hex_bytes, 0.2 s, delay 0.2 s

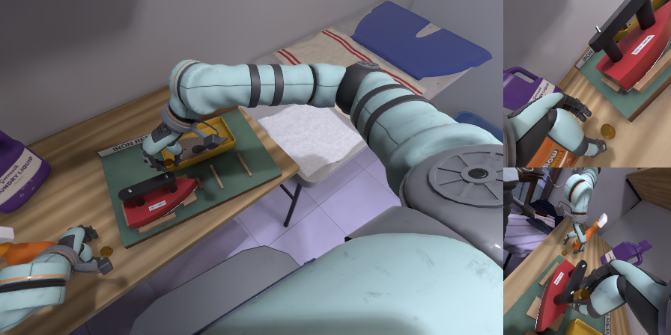R -166 450 274, 0 100 0, -95 0 -31, 16, tips 13 23 105, 18 51 105, 3 52 105. L -337 572 123, 0 100 0, 47 1 -88, 45, tips 13 -10 105, 17 -68 106, 3 -68 105. Base. Camera 620, 3 86 51, 100 -3 0

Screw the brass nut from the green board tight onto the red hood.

7F784880980180461CFE880180D7F38008008008008007F3800800800800800800707800800800800800800800800800800800800
